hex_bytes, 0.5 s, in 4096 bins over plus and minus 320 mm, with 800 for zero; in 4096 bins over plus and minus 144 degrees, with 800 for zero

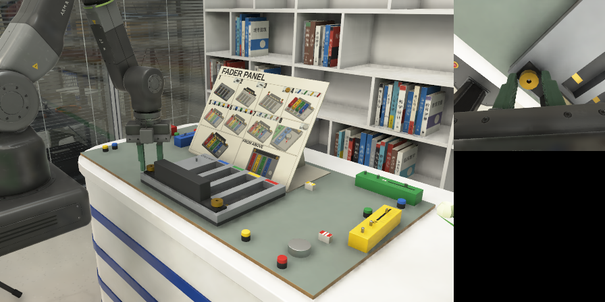R -204 403 998, 0 100 0, 100 0 4, 34. Base. Camera 465, 0 34 94, 100 1 0

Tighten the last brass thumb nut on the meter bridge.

8018018008027FF499B06800800800
